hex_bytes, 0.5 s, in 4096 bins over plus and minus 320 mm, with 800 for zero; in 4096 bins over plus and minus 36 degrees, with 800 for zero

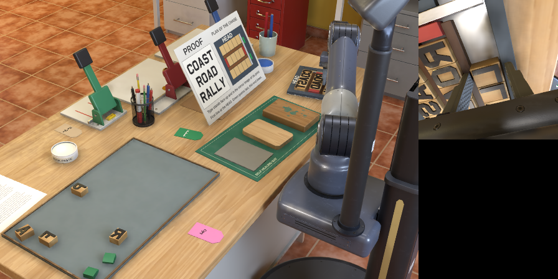R 485 1157 2057, 0 100 0, 94 0 -34, 50. Base. Camera 1189, 0 57 82, 100 0 0

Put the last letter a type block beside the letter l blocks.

8007FF7DA800800800951800800800
